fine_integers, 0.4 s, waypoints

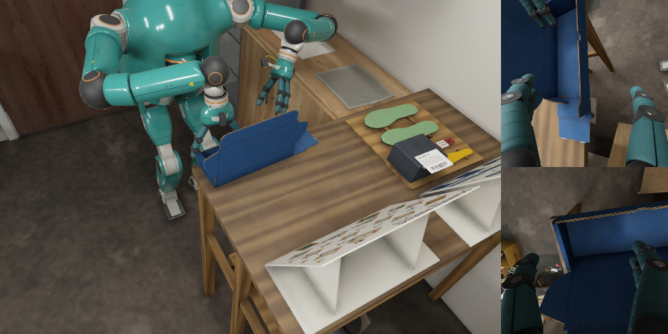R 557 -94 959, 10 -1 -100, 8 100 0, 126, tips 0 -75 146, 12 74 147, -12 74 147. L 478 130 967, 34 -53 -77, -89 9 -45, 126, tips 0 75 146, 12 -75 146, -12 -74 147. Base. Camera 1224 -446 1716, -55 38 -74, 51 86 7
55734,-9410,95942,1203,30401,-33,12610,0,-7486,14561,1151,7375,14687,-1151,7383,14689,47779,13021,96682,18048,-22601,10257,12610,0,7531,14570,1151,-7459,14624,-1152,-7398,14652,0,0,0

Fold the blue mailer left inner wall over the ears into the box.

56777,-3625,89789,1182,30352,-23,12610,0,-7464,14565,1152,7322,14683,-1151,7319,14713,51369,19623,93538,19678,-15656,11483,12610,0,7535,14496,1152,-7450,14631,-1151,-7430,14639,6,2,0
